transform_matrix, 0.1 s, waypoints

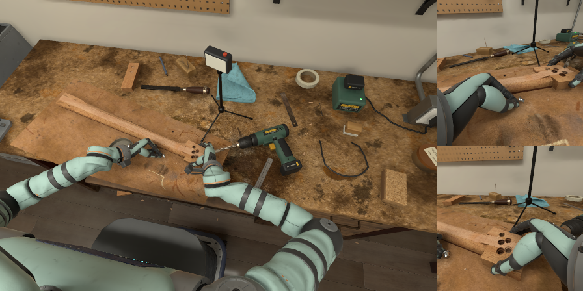R 423 -40 26, 16 69 -71, 97 -23 0, 67, tips 12 -1 105, 17 79 106, 3 79 105. L 404 100 12, 1 -64 -76, -100 2 -2, 0, tips 13 -35 105, 14 -41 105, 6 -37 58. Base. Camera 119 -211 750, 44 12 -89, 20 -98 -4
right matrix: 0.159 0.974 0.161 0.423 0.690 -0.227 0.687 -0.040 0.706 0.002 -0.708 0.026; gripper: 0.067; thumb: 0.012 -0.001 0.105; index: 0.017 0.079 0.106; middle: 0.003 0.079 0.105
left matrix: -0.029 -1.000 0.005 0.404 -0.764 0.019 -0.645 0.100 0.645 -0.023 -0.764 0.012; gripper: 0.000; thumb: 0.013 -0.035 0.105; index: 0.014 -0.041 0.105; middle: 0.006 -0.037 0.058
base: 0.000 0.000 0.000

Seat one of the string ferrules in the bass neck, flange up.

right matrix: 0.165 0.972 0.167 0.422 0.688 -0.235 0.686 -0.040 0.706 0.002 -0.708 0.027; gripper: 0.053; thumb: 0.013 0.026 0.105; index: 0.017 0.061 0.106; middle: 0.003 0.068 0.104
left matrix: -0.031 -0.999 0.021 0.404 -0.764 0.010 -0.646 0.100 0.645 -0.036 -0.763 0.012; thumb: 0.013 -0.041 0.103; index: 0.015 -0.036 0.103
base: 0.000 0.001 -0.001
